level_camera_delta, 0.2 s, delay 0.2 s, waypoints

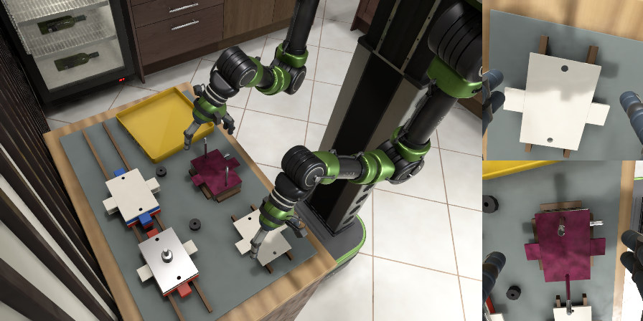R -43 771 664, -4 100 6, 84 0 55, 115, tips 0 -67 145, 12 65 147, -12 66 147. L 137 846 397, 8 99 -9, -78 0 -63, 115, tips 0 67 145, 12 -65 147, -12 -65 146. Base. Camera 1783, 5 80 60, 100 -6 0

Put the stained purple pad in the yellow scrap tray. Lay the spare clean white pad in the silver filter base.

R501524499500500500493t500502501i500499500m500499500 L500525501500500500491t500497501i500501500m500502501 B499500500
